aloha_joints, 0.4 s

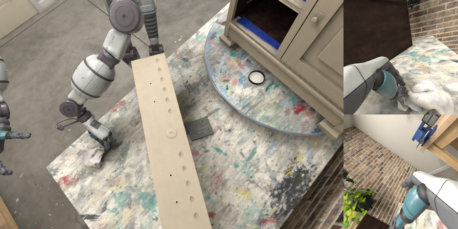R joints 50 46 -66 54 25 39 128, 822 -361 300, 36 93 0, 93 -36 -1, 119, tips 21 -14 152, 30 130 154, 6 130 155. L joints 57 -11 -87 36 8 -81 145, 742 -113 55, 35 -3 -94, -33 -94 -10, 0, tips 21 -48 153, 30 -66 156, 5 -63 154. Torso joints 557. Camera 982 303 1003, -38 -9 -92, 1 100 -10
[0.993, -0.187, -1.512, 0.627, 0.145, -1.408, 2.530, 0.00, 0.021, -0.048, 0.153, 0.030, -0.066, 0.156, 0.005, -0.063, 0.154, 0.872, 0.805, -1.145, 0.949, 0.445, 0.673, 2.237, 1.00, 0.021, -0.014, 0.152, 0.030, 0.130, 0.154, 0.006, 0.130, 0.155, 0.557]

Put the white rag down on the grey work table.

[0.957, -0.195, -1.531, 0.607, 0.092, -1.539, 2.610, 0.00, 0.022, -0.058, 0.150, 0.029, -0.058, 0.153, 0.006, -0.061, 0.153, 0.872, 0.805, -1.145, 0.949, 0.445, 0.674, 2.238, 1.00, 0.021, -0.014, 0.152, 0.030, 0.130, 0.154, 0.006, 0.130, 0.155, 0.557]
